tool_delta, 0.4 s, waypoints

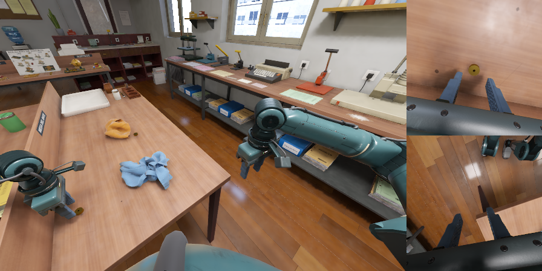R 154 370 286, 0 100 0, -87 0 -49, 46. L -437 467 212, -1 100 -1, 62 0 -79, 46. Base. Head -10 38. Camera 506, 0 62 79, 100 0 0

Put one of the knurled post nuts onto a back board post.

R500500500 L498498503501501500500 B500500500
